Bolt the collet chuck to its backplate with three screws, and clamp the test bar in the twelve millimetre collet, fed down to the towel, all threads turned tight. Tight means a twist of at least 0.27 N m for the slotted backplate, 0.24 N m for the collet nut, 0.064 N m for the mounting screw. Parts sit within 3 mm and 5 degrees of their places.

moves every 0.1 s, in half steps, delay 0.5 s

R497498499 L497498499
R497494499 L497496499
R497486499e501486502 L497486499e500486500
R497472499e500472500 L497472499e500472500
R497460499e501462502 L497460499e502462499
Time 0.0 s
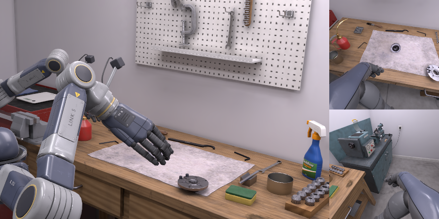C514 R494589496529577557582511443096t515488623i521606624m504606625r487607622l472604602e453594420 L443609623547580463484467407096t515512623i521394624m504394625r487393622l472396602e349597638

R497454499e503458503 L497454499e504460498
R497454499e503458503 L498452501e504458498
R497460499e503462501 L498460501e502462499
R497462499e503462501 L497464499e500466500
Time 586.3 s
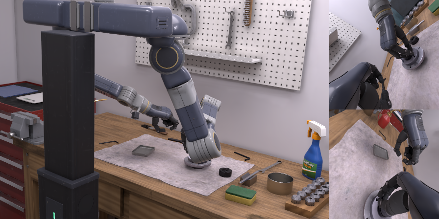C514 R533651658512599505441504580000t515537625i524552625m506553625r490542558l478541552e535612562 L512641687534590528406532512008t517469606i518436607m507456574r490460566l479461559e396580691

L527550519500536494500
L521552515500534494500
L515544511498526496500
L509530507499518498500
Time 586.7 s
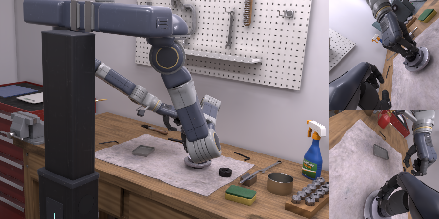C514 R533651658512599505441503580000t515537625i524552625m506553625r490542558l478541552e535612562 L525644695545588514416537540008t517469606i518436607m507456574r490460566l479461559e415567701

L503516503501510497500
hold
hold
hold
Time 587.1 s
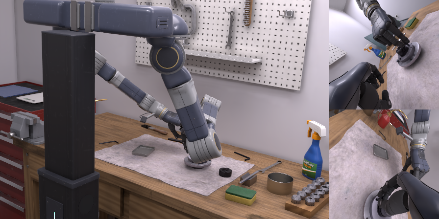C514 R533651658512599505441504580000t515537625i524552625m506553625r490542558l478541552e535612562 L530654698550586502429540558008t517469606i518436607m507456574r490460566l479461559e427572699

R497500499499500498500
R497502499
R498502501498500496500
R498502501498500496500
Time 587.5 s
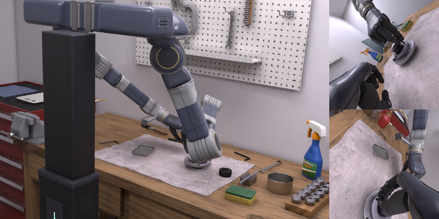C514 R533651658512599505441503580000t515537625i524552625m506553625r490542558l478541552e535612562 L531657699551586499433541562008t517469606i518436607m507456574r490460566l479461559e433576697

R498502501498500496500
R497502499
R497502499
R497502499
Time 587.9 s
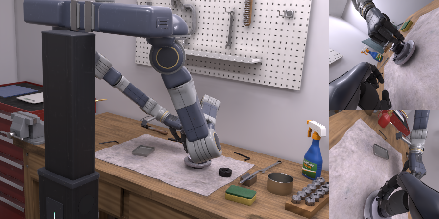C514 R533651659513599504441504580000t515537625i524552625m506553625r490542558l478541552e535612562 L531657699551586499433541562008t517469606i518436607m507456574r490460566l479461559e433576697

R499502498
R498502496
R498502496
hold
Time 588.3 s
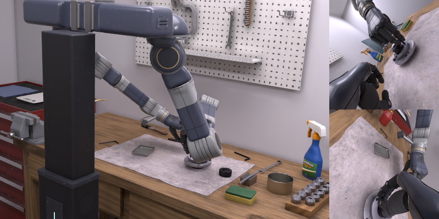C514 R533652659515599503441507580000t515537625i524552625m506553625r490542558l478541552e535612563 L531657699551586499433541562008t517469606i518436607m507456574r490460566l479461559e433576697

R499502498
hold
R499502498
R499502498499500503500
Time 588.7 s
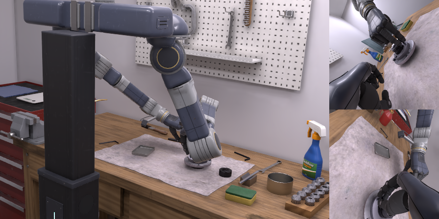C514 R532653659515599503441507580000t515537625i524552625m506553625r490542558l478541552e535612563 L531657699551586499433541562008t517469606i518436607m507456574r490460566l479461559e433576697

hold
R499500498
hold
L499498498
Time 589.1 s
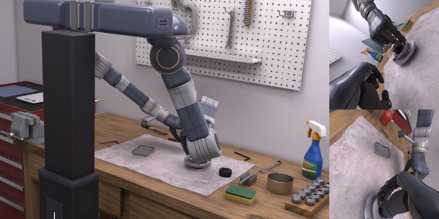C514 R533653659516599503441507580000t515537625i524552625m506553625r490542558l478541552e535612562 L531657699551586499433541562008t517469606i518436607m507456574r490460566l479461559e433576697

hold
hold
R499500498
R499502498t500507498
